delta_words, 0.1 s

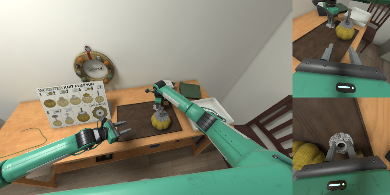R 92 714 572, 0 100 0, 14 0 99, 32. L -115 578 310, 72 45 53, 59 0 -81, 48. Base. Camera 762, 0 73 68, 100 0 0

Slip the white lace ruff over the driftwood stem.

R right 7 up 45 near 13 tipaway 0 close 6 L right 0 B500500500
